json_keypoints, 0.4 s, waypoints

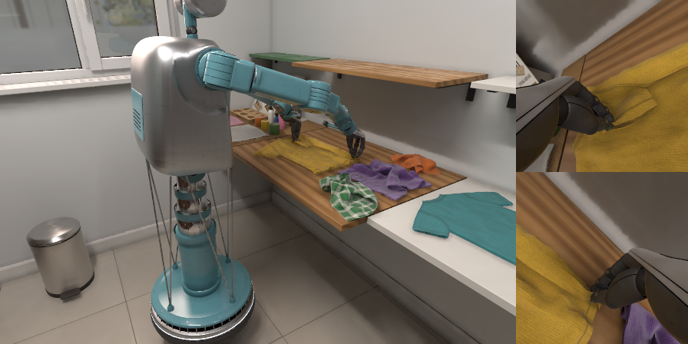R 686 -177 810, 6 0 -100, 100 0 6, 0, tips 15 39 125, 22 49 125, 4 50 125. L 580 119 819, 0 0 -100, -88 -48 0, 0, tips 14 -41 125, 22 -47 125, 4 -49 126. Base. Camera -313 -1118 1328, 44 80 -41, 87 -49 -2
{"right": {"points": [678.4, -177.1, 929.9, 675.6, -176.9, 809.5, 695.6, -176.8, 810.7], "thumb": [14.5, 39.0, 124.9], "index": [21.8, 49.0, 125.3], "middle": [4.3, 49.8, 125.2]}, "left": {"points": [579.3, 118.8, 938.8, 570.8, 113.9, 818.8, 588.4, 123.4, 818.8], "thumb": [13.6, -41.4, 124.8], "index": [21.7, -47.2, 124.6], "middle": [3.7, -49.1, 126.2]}, "base": [0.0, 0.0, 0.000]}

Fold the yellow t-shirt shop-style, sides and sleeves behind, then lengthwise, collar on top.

{"right": {"points": [674.0, -177.8, 928.3, 664.2, -177.6, 808.3, 684.2, -177.5, 808.3], "thumb": [20.9, 79.0, 103.1], "index": [17.9, 22.5, 110.6], "middle": [5.1, 36.9, 118.0]}, "left": {"points": [565.1, 113.4, 932.2, 556.8, 108.1, 812.2, 574.1, 118.2, 812.2], "thumb": [20.2, -81.2, 102.7], "index": [17.7, -25.1, 111.9], "middle": [5.5, -34.3, 117.6]}, "base": [-0.2, 0.0, 0.000]}
